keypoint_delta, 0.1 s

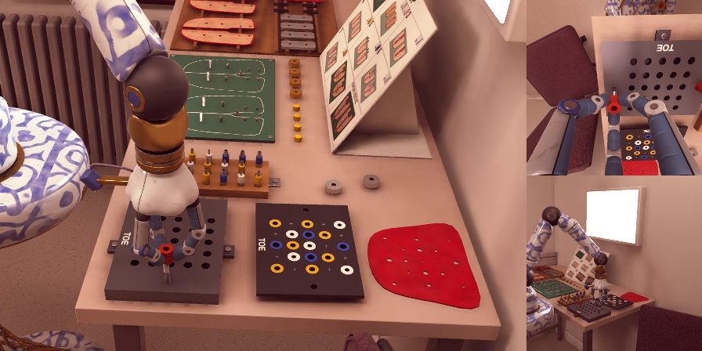R -106 621 683, 0 100 1, 53 -1 85, 14, tips 0 -15 146, 12 7 147, -14 7 146. Base. Camera 702, 3 58 81, 100 -4 0

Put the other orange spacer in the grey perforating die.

R499505500508500512493501488t500506497i488495494m511494494 B500500500
